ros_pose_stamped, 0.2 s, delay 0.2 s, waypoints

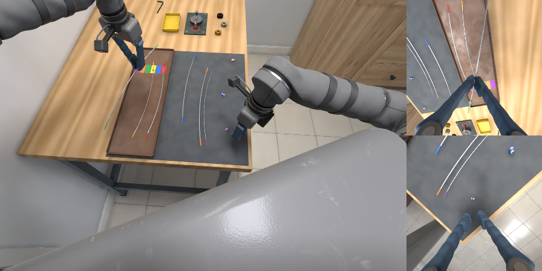R 327 -239 37, 9 13 -99, 48 -87 -7, 15. L 635 -10 126, 6 -7 -100, 74 67 0, 0. Camera 80 -23 605, 43 -17 -89, -36 -93 0
right_pose: {position: {x: 0.3269, y: -0.2395, z: 0.0372}, orientation: {x: -0.966, y: -0.246, z: -0.062, w: 0.051}}
right_gripper: {position: 0.0150}
left_pose: {position: {x: 0.6347, y: -0.0101, z: 0.1261}, orientation: {x: 0.406, y: 0.913, z: -0.018, w: 0.040}}
left_gripper: {position: 0.0004}

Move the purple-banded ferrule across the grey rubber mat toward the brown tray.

right_pose: {position: {x: 0.3349, y: -0.2268, z: 0.0383}, orientation: {x: -0.991, y: -0.130, z: -0.002, w: 0.000}}
left_pose: {position: {x: 0.6444, y: -0.0027, z: 0.1262}, orientation: {x: 0.244, y: 0.969, z: -0.011, w: 0.042}}
left_gripper: {position: 0.0000}
